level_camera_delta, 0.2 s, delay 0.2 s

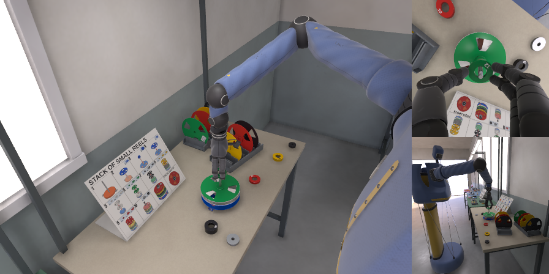R 23 872 968, 0 100 -2, -11 -2 -99, 46, tips 0 -36 176, 15 33 178, -15 32 178. Base. Camera 1040, -3 58 81, 100 4 0

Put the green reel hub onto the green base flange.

R499562500500500501485t500514497i500489498m500490498 B500500500
